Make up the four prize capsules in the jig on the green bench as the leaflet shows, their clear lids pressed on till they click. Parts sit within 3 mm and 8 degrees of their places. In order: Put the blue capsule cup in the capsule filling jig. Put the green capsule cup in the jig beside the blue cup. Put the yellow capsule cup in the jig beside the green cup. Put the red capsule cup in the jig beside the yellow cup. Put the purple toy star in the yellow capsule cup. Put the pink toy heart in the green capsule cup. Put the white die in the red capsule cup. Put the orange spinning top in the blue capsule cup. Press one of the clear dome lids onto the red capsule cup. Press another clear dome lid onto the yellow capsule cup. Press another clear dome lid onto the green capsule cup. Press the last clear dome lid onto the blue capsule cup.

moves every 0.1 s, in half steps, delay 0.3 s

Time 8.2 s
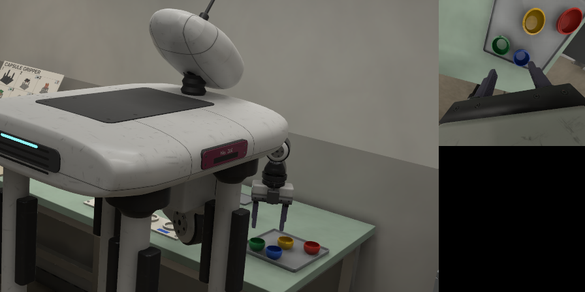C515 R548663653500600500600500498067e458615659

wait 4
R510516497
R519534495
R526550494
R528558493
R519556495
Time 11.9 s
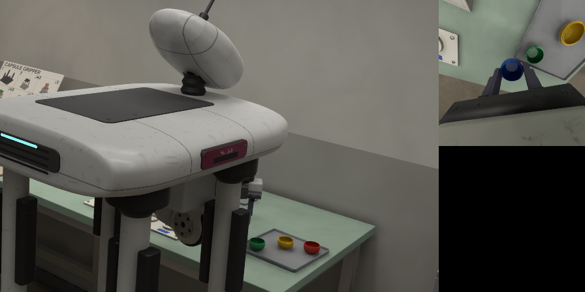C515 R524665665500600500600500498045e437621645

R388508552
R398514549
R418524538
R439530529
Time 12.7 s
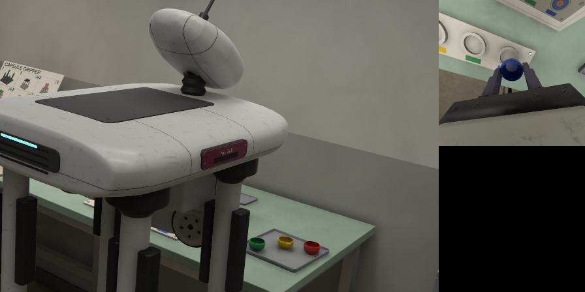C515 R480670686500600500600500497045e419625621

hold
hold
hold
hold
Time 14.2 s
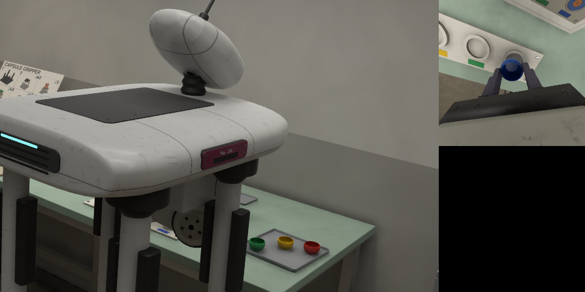C515 R479674687500600500600500498045e421607618

hold
R506518501500500500496e493526508
R508534501500500500509e489548514
R507532502e492540512
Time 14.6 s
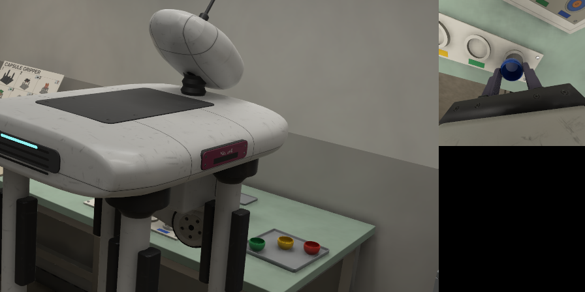C515 R479673687500600500600500498045e423600617

R504520502500500500515
R503510500
hold
hold
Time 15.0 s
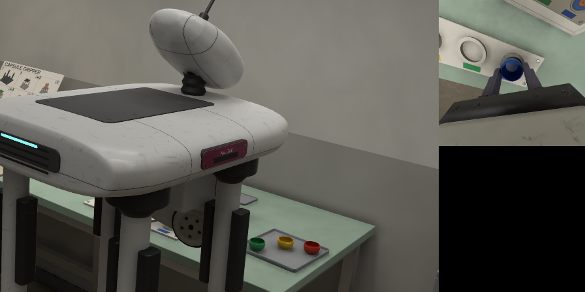C515 R480678687500600500600500498045e421607619

hold
hold
R504480499
R512458496502500499506
R528446487
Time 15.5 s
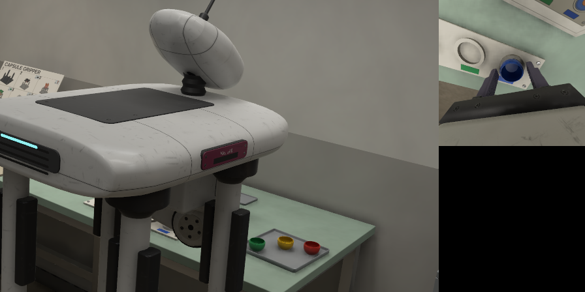C515 R480680687500600500600500498060e421608619

R553444480500504500500
R583456469498510501500e518502535
R604474463500512500500e525510550
R613488458500514500500
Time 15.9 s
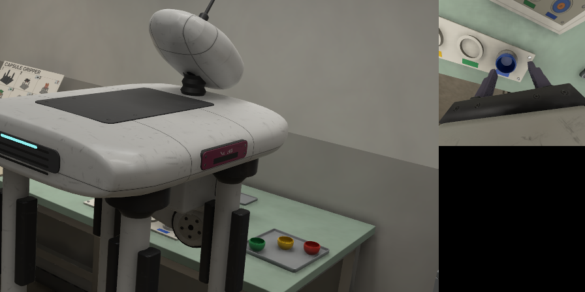C515 R487669685500600500600500497066e423603620

R616496455500516500500
R618500456500518500500
R617502457499518498500e562508576
R611506459499516498500e563526578
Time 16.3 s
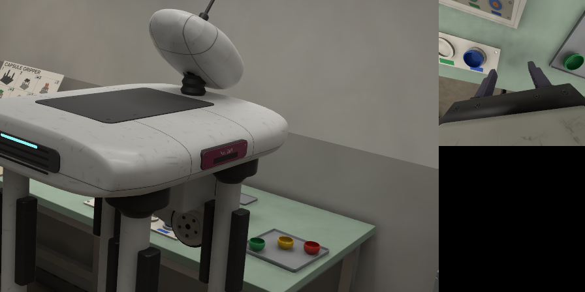C515 R507665677500600501599501488066e428603628

R602514461500514500500e568520571
R582524467500510500500
R559530478500506500500
R534528488499504498500
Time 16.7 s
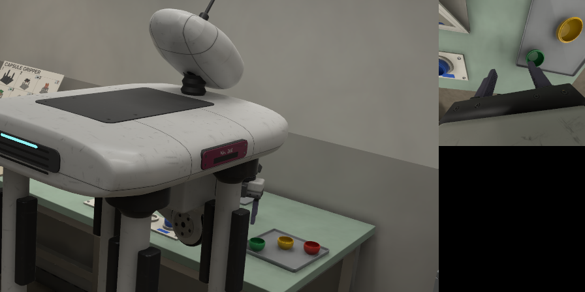C515 R532666667500600500597500475066e442604644

R516524495
R504514499502502499500
hold
hold
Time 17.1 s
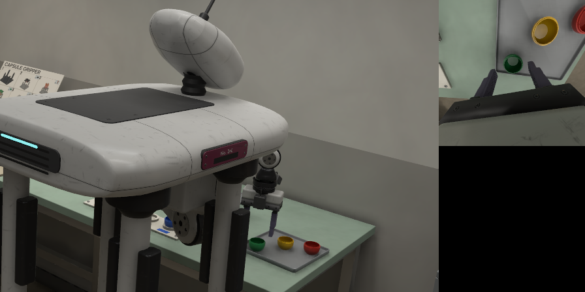C515 R543673663500600500596500471066e453607654

hold
hold
R499512498
R499524496
R499530496
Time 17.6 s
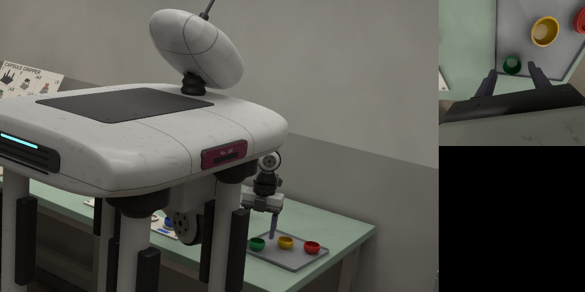C515 R543673663500600501595500470066e453607654

R499528498
R500520500
R500512500
hold
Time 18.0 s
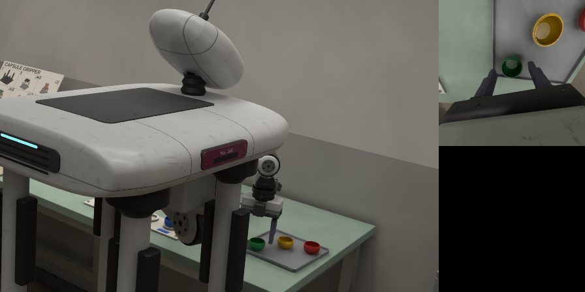C515 R543678662500600501595500470066e453609655

hold
R500500500499500498477
hold
hold
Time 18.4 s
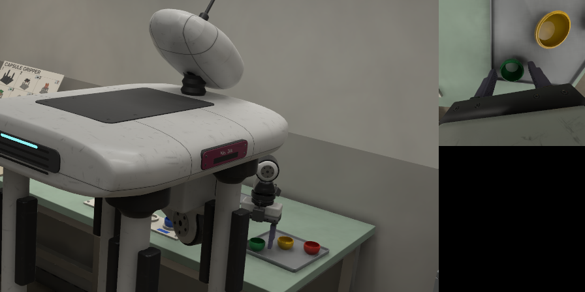C515 R543681662500600501595500470066e453610655

hold
hold
hold
hold
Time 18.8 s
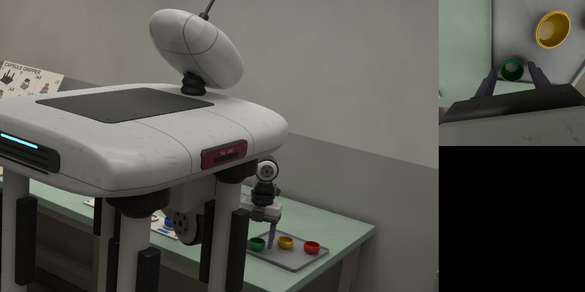C515 R543681662501600500595499470058e453611655

hold
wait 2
R498480501
R493460503
R475446510
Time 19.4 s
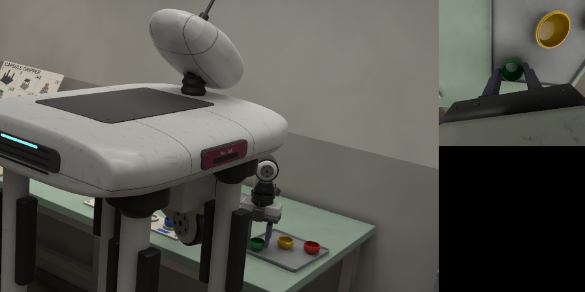C515 R543681662501600500595500470045e453610655

R455442521
R430452534500498500500
R406466543
R394482547498496501500
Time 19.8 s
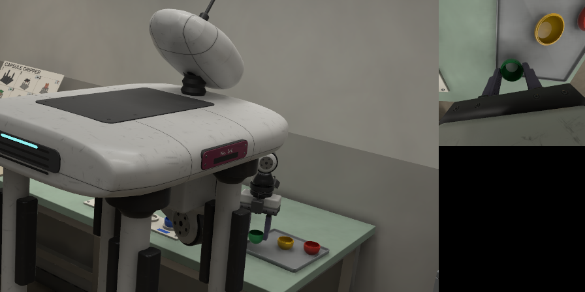C515 R540673664501600500595500470045e450607652

R392496548
R392500548501496502500
R392500548501496502500
R391500550500496500500e461510449
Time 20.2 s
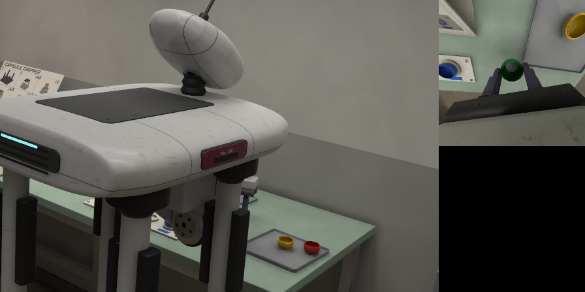C515 R522665672501600500596499472045e436607640

R391502550500496500500
R391502550
R394502550500496503500
R398508546
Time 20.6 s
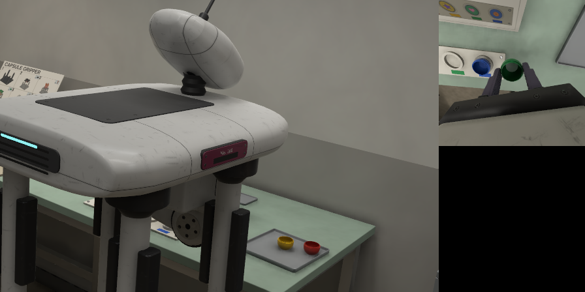C515 R495665685501600500597499475045e424612626

R406516543
R425524535501498502500
R446532526
R470530514
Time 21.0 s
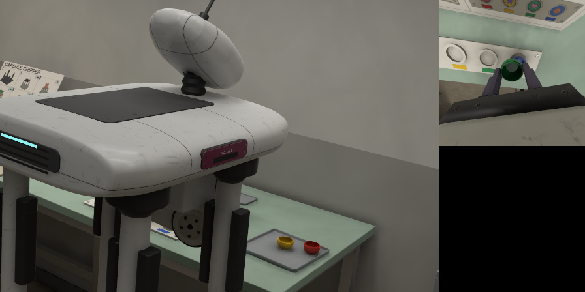C515 R472667695500600500597500477045e420615621

R489524506
R497514503
hold
hold
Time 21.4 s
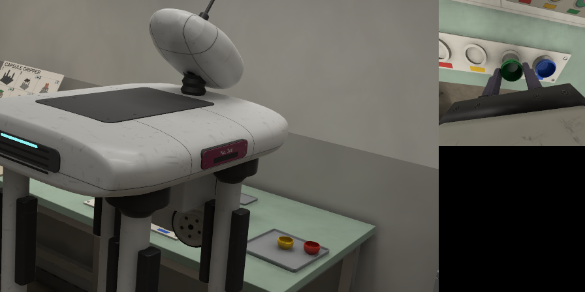C515 R462672700500600500597500478045e419618620

hold
R500516500500500500496
R500532500500500500509
R500530500
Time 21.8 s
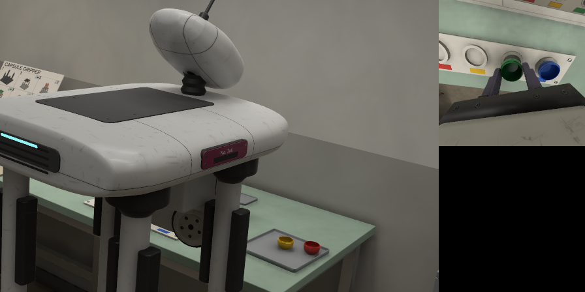C515 R462674700500600500597500478045e419619620

R500518500500500500515
R500508500
hold
hold
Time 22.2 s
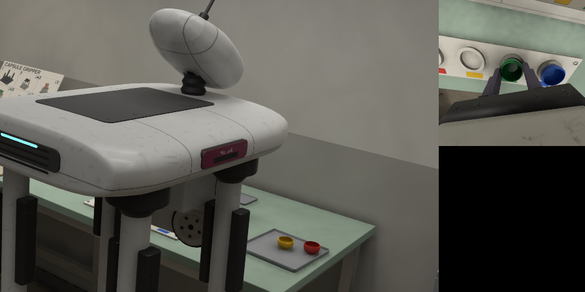C515 R462679700500600500597500478046e419621620

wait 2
R504480499
R510460497500500500506
R529446492
R553444486
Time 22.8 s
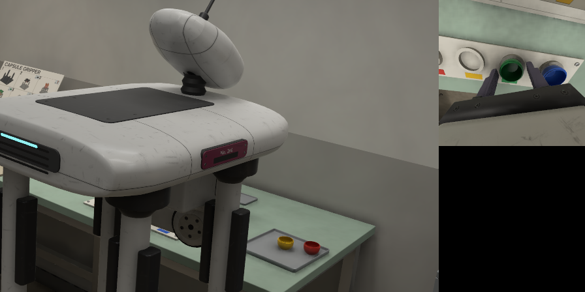C515 R462680700500600500598500478060e419622620

R582456477
R605472471499502498500
R616486468
R617496467500502500500
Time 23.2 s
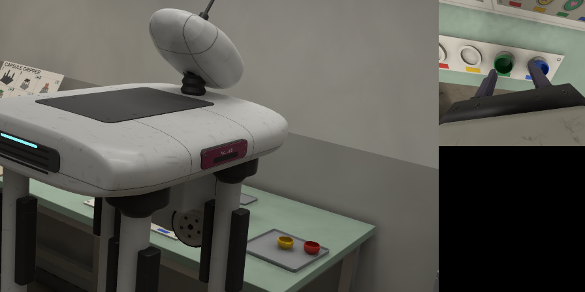C515 R471668698500600500598501478066e421615623

R620498467500504500500
R620498467
R619500469500504497500
R617500467e559484558
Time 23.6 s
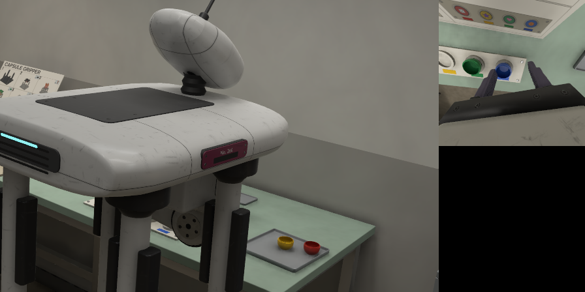C515 R492666691499600500597501477066e426612630

R619500466500504500500e569480560
R619500466e577482561
R619500469500502500500
R617502470499502498500
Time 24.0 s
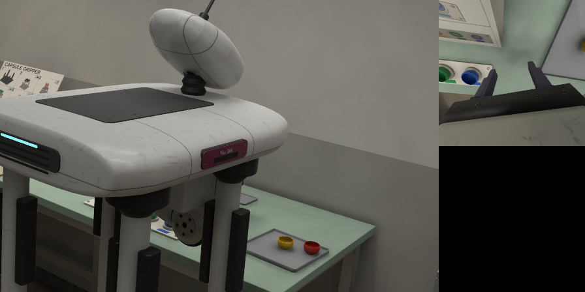C515 R522665683500600500597500474066e442608646

R613506468499504498500
R604512470
R584522476502502499500
R560530482
